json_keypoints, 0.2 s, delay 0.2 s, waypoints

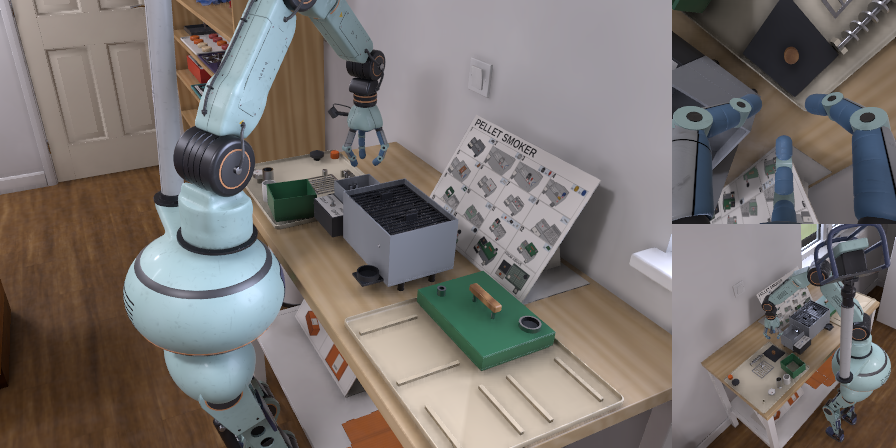R 436 218 145, 1 0 -100, 98 20 1, 46, tips 0 -32 147, 27 15 147, -27 16 147. Base. Camera -236 -1088 786, 36 79 -50, 91 -41 -1
{"arm": {"points": [435.6, 217.8, 264.5, 403.8, 211.6, 144.3, 468.8, 225.0, 144.7], "thumb": [0.0, -31.7, 146.8], "index": [26.8, 15.3, 147.2], "middle": [-26.8, 15.6, 146.8]}, "base": [0.0, 0.0, 0.000]}

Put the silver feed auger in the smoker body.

{"arm": {"points": [463.2, 324.3, 227.4, 431.3, 324.2, 107.1, 497.7, 326.4, 107.8], "thumb": [0.0, -31.8, 146.8], "index": [26.9, 15.3, 147.1], "middle": [-27.0, 15.5, 146.8]}, "base": [0.4, -0.5, 0.000]}
